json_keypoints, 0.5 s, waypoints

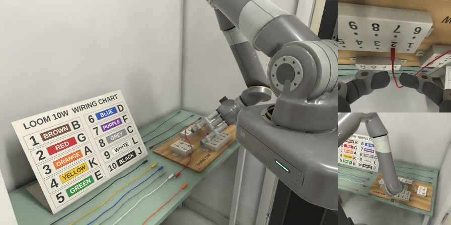R 18 -487 94, 47 -49 -74, 76 64 6, 14, tips 0 -19 158, 30 113 166, 0 17 161, -30 113 166. Base. Camera 464 377 562, -27 -88 -38, -96 29 1
{"arm": {"points": [-37.8, -428.2, 182.7, 5.3, -497.6, 93.2, 30.9, -476.0, 95.1], "thumb": [0.0, -19.4, 158.2], "index": [30.3, 113.1, 166.0], "middle": [0.0, 17.4, 160.7], "ring": [-30.3, 112.8, 165.9]}, "base": [0.0, 0.0, 0.000]}

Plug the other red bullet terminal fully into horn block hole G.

{"arm": {"points": [14.7, -430.4, 277.3, 19.7, -475.4, 164.9, 51.8, -465.8, 167.5], "thumb": [0.0, -19.5, 157.6], "index": [30.3, 124.1, 157.3], "middle": [0.0, 17.3, 159.7], "ring": [-30.3, 123.8, 157.9]}}
